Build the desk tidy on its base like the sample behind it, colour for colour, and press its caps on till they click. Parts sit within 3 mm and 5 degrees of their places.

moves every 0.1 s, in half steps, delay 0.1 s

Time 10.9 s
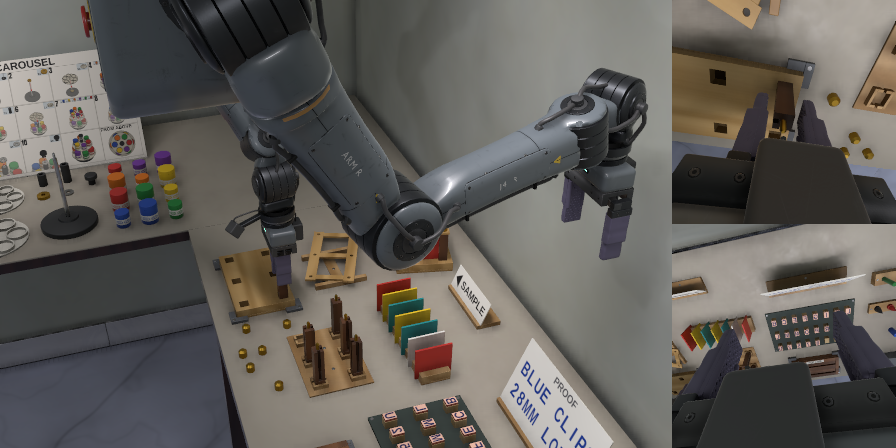C533 R589670502500600500528500404094e513630456 L468744583500600500528500404032e423615608

hold
hold
hold
hold
L500478500
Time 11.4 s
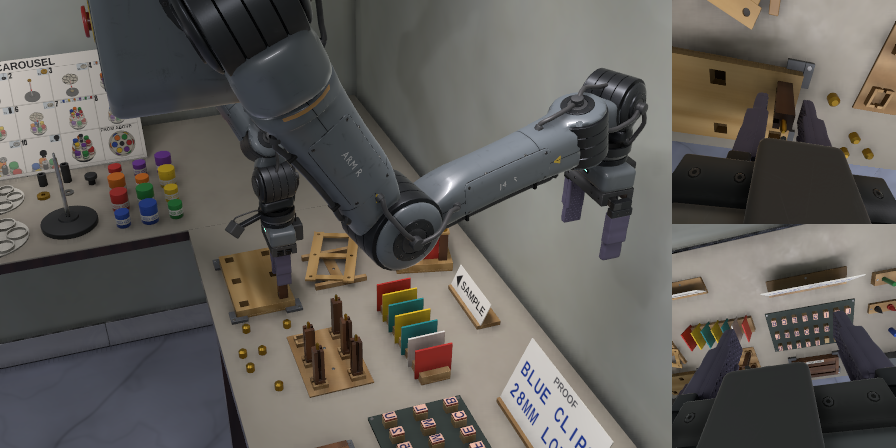C533 R589670502500600500528500404094e513630456 L468744583500600500528500404032e423615608

L502454497
L511434491
L528428476
L547450455e519504501
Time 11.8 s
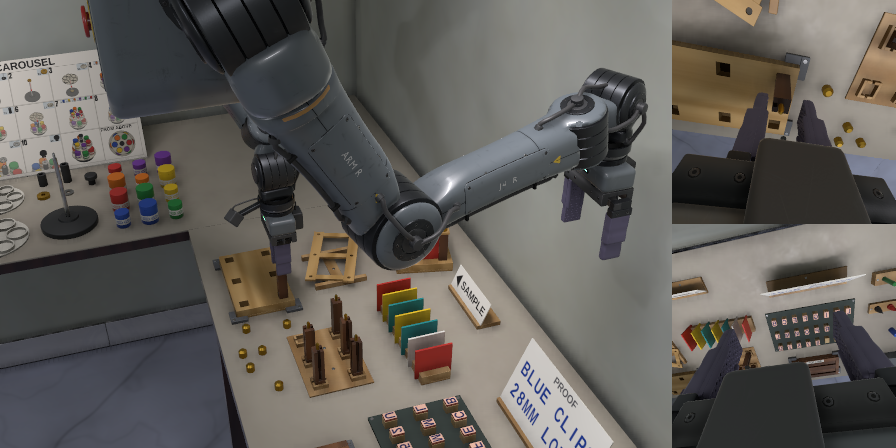C533 R589670502500600500528500404094e513630456 L470733581500600500528500404032e422609612

L563480437e535536479
L574496425
L574500425
L571506433
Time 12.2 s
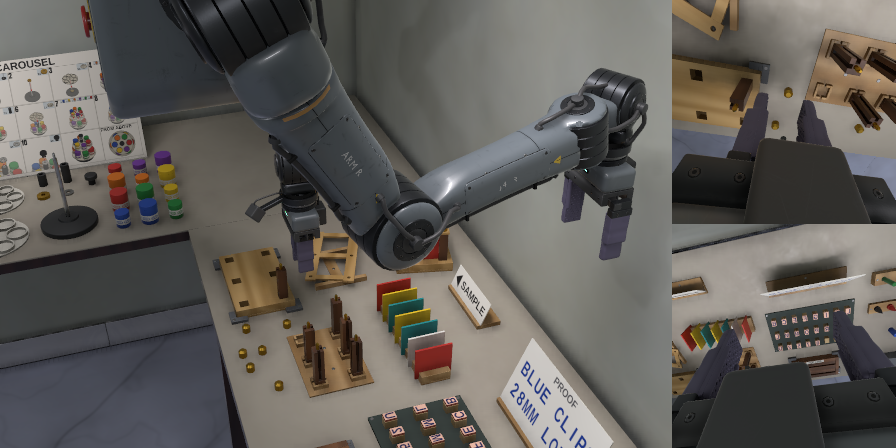C533 R589670502500600500528500404094e513630456 L481728570500600500528500404032e428616608

L562514441
L540524462
L515528483
L502518497
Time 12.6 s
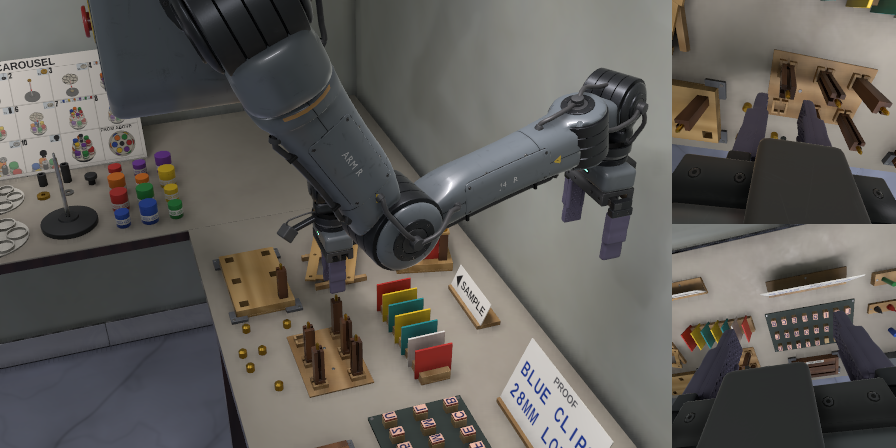C533 R589670502500600500528500404094e513630456 L495731558500600500528500404032e437626598

hold
hold
hold
L499516502
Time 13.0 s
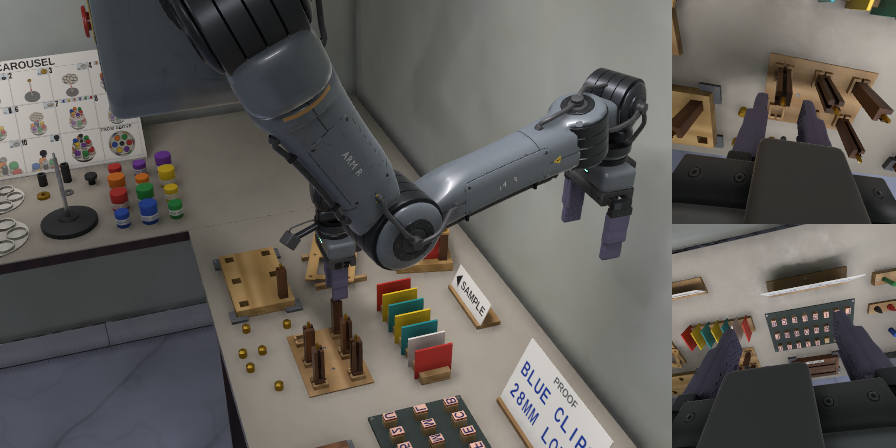C533 R589670502500600500528500404094e513630456 L495734557500600500528500404032e438627597

L499534502
L500542497
L501542498
L500530500
